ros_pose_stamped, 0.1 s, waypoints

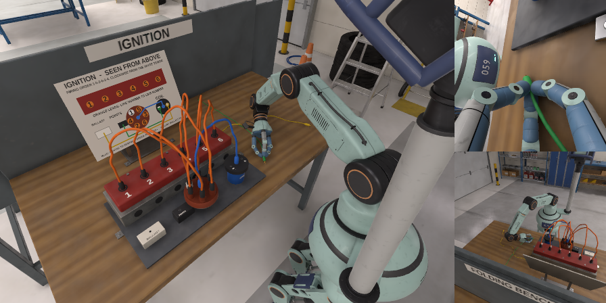R 369 -142 857, -56 68 -48, 31 -36 -88, 2, tips 0 -9 146, 8 5 147, -7 5 146. Base. Camera 32 579 1621, 43 -58 -69, -80 -60 1
pose: {position: {x: 0.3687, y: -0.1417, z: 0.8568}, orientation: {x: -0.808, y: -0.291, z: 0.171, w: 0.483}}
gripper: {position: 0.0020}
thumb: {thumb_x: 0.0000, thumb_y: -0.0089, thumb_z: 0.1462}
index: {index_x: 0.0078, index_y: 0.0052, index_z: 0.1466}
middle: {middle_x: -0.0071, middle_y: 0.0052, middle_z: 0.1464}
base: {forward: 0.0000, left: 0.0000, turn_left: 0.000}

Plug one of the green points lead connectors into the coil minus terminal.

pose: {position: {x: 0.3695, y: -0.1411, z: 0.8588}, orientation: {x: -0.810, y: -0.291, z: 0.171, w: 0.480}}
gripper: {position: 0.0009}
thumb: {thumb_x: 0.0000, thumb_y: -0.0032, thumb_z: 0.1432}
index: {index_x: 0.0047, index_y: -0.0014, index_z: 0.1446}
middle: {middle_x: -0.0042, middle_y: 0.0009, middle_z: 0.1445}
base: {forward: -0.0002, left: -0.0002, turn_left: 0.000}
